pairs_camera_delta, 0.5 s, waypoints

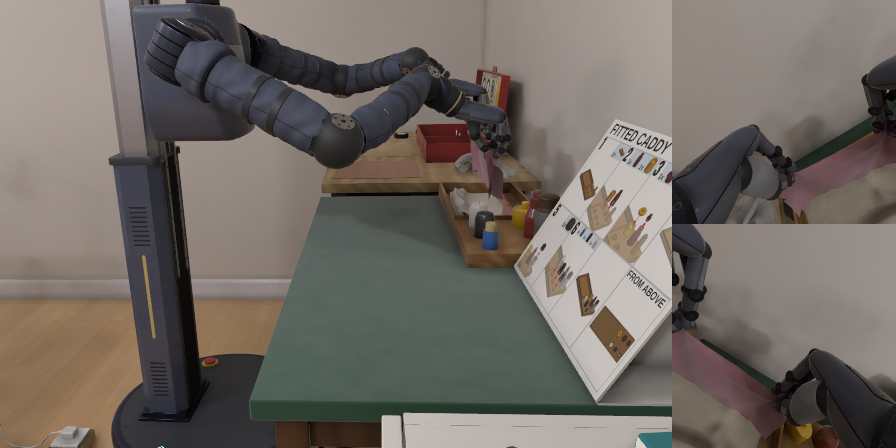R 346 -158 1299, 33 87 37, 94 -29 -15, 0, tips 13 36 124, 25 44 124, 3 46 124, -10 43 56, -22 42 51. L 349 -237 1448, 31 94 14, -95 29 16, 0, tips 15 -37 124, 23 -47 124, 7 -48 124, -10 -43 56, -22 -42 51. Base. Camera 1150, -3 -96 -29

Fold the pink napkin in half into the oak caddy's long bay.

R: position x=+69 y=+2 z=-4 rotation rx=+0.1 ry=+0.1 rz=-0.4 thumb thumb_x=+4 thumb_y=+21 thumb_z=-8 index index_x=-4 index_y=-6 index_z=-3 middle middle_x=+2 middle_y=-7 middle_z=-4 ring ring_x=+0 ring_y=+0 ring_z=+0 little little_x=+0 little_y=+0 little_z=+0 | L: position x=+71 y=+2 z=-4 rotation rx=-0.2 ry=+0.8 rz=-2.3 thumb thumb_x=+2 thumb_y=-21 thumb_z=-8 index index_x=-3 index_y=+9 index_z=-4 middle middle_x=-1 middle_y=+8 middle_z=-4 ring ring_x=+0 ring_y=+0 ring_z=+0 little little_x=+1 little_y=+1 little_z=+1 | base forward=+0 left=+0 turn_left=-0.1
